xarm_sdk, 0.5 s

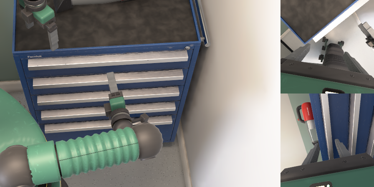R 544 -9 120, 54 83 -14, 0 -17 -99, 52. L 415 175 321, 0 0 -100, 0 -100 0, 110. Camera -72 -649 1501, 40 33 -85, 70 -71 6
right.set_servo_cartesian([544.2, -9.4, 119.8, -98.2, -5.3, -32.4])
right.set_gripper_position(401)
left.set_servo_cartesian([414.6, 175.3, 320.9, -179.9, 0.1, 0.0])
left.set_gripper_position(850)

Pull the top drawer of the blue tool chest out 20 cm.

right.set_servo_cartesian([571.1, 24.8, 89.5, -81.0, -0.2, -38.5])
left.set_servo_cartesian([414.3, 175.9, 321.6, -180.0, 0.1, 0.0])
